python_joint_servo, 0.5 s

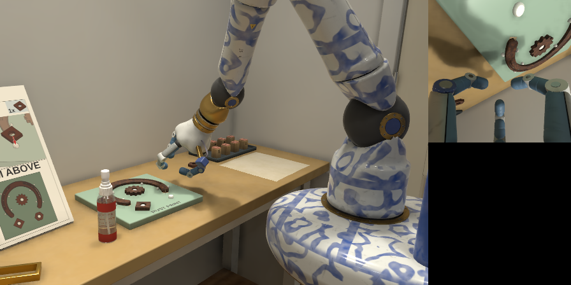R joints -39 28 -47 137 133 23 -147, 522 -25 59, 61 -3 -79, 75 35 56, 43, tips 0 -30 133, 26 14 133, -25 15 133. Torso joints 480. Base. Camera -24 780 383, 45 -85 -26, -88 -48 3
arm.servo_j([-0.680, 0.496, -0.823, 2.388, 2.323, 0.410, -2.564])
arm.gripper.move(0.043)
arm.move_thumb(0.000, -0.030, 0.133)
arm.move_index(0.026, 0.014, 0.133)
arm.move_middle(-0.025, 0.015, 0.133)
torso.move(0.480)
base.move(0.000, 0.000, 0.000)

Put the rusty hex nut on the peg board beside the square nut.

arm.servo_j([-0.370, 0.487, -0.654, 2.204, 1.632, 0.258, -2.010])
arm.move_index(0.025, 0.014, 0.133)
